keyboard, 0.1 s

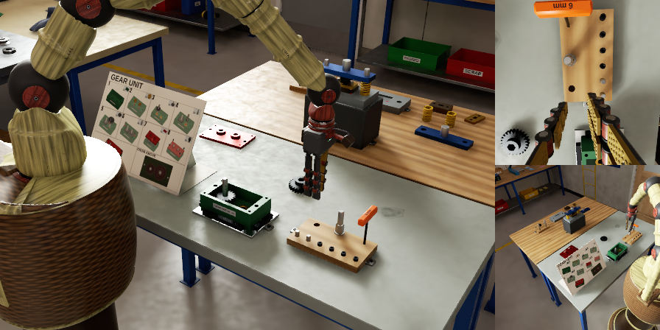R 184 830 1328, 0 100 1, -59 0 -81, 30. Base. Camera 981, 0 50 87, 100 0 0

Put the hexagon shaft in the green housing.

> d16 f5 s7
